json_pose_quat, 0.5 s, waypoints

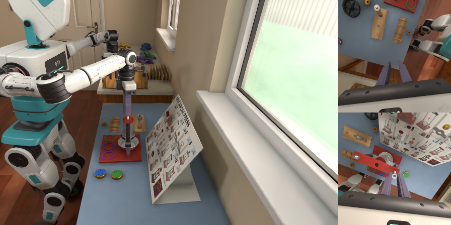R 510 -152 281, 0 0 -100, 42 -91 -1, 18. L 339 310 268, 0 0 -100, -82 -58 0, 28. Base. Camera 671 -1016 786, 3 87 -49, 100 1 9
{"right": {"position": [0.510, -0.152, 0.281], "rotation": [0.003, -0.976, -0.216, 0.002], "gripper": 0.018}, "left": {"position": [0.339, 0.310, 0.268], "rotation": [0.001, -0.887, 0.461, 0.000], "gripper": 0.028}, "base": [0.000, 0.000, 0.000]}

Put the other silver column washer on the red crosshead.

{"right": {"position": [0.515, -0.150, 0.260], "rotation": [0.003, -0.976, -0.216, 0.003], "gripper": 0.000}, "left": {"position": [0.340, 0.310, 0.268]}}
